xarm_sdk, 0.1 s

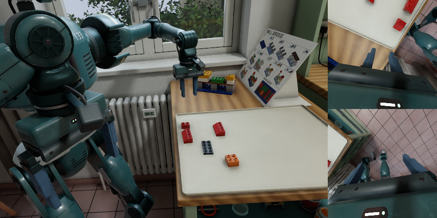R 376 -178 1075, 0 0 -100, 0 -100 0, 110. L 283 386 962, 0 0 -100, -72 -69 0, 38. Base. Camera 636 -314 1315, -50 73 -47, 84 53 -9
right.set_servo_cartesian([376.3, -178.3, 1075.4, 180.0, 0.0, 0.0])
right.set_gripper_position(850)
left.set_servo_cartesian([282.7, 386.0, 961.9, -180.0, 0.2, -46.2])
left.set_gripper_position(296)
base.move(0.0, 0.0, 0.0)

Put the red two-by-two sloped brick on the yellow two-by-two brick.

right.set_servo_cartesian([376.4, -178.3, 1075.4, 180.0, 0.0, 0.0])
left.set_servo_cartesian([295.4, 336.2, 951.9, -180.0, 0.2, -54.7])
base.move(-0.1, 0.1, 0.0)
